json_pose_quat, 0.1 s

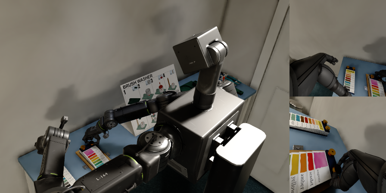R 600 14 41, 0 0 -100, 82 58 0, 11, tips 15 23 91, 15 54 92, 5 38 58, -8 33 54, -18 33 48. L 461 303 331, 17 -56 -81, -84 -51 18, 81, tips 12 11 103, 20 -89 104, 5 -90 106, -8 -34 55, -18 -33 50. Base. Camera -281 721 1157, 51 -64 -58, -74 -66 8
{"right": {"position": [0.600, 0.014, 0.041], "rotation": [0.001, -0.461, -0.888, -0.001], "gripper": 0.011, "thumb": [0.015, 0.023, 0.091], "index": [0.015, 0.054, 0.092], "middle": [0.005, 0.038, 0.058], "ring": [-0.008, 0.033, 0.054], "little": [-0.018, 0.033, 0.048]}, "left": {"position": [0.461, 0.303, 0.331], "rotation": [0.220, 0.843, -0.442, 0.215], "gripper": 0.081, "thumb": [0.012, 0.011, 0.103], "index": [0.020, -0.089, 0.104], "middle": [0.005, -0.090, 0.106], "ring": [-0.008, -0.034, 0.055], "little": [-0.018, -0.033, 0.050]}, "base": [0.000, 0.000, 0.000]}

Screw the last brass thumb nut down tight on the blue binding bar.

{"right": {"position": [0.600, 0.015, 0.041], "rotation": [0.001, -0.461, -0.887, -0.001], "gripper": 0.015, "thumb": [0.016, 0.020, 0.090], "index": [0.014, 0.058, 0.091], "little": [-0.017, 0.033, 0.048]}, "left": {"thumb": [0.012, 0.010, 0.103], "index": [0.020, -0.089, 0.105]}}
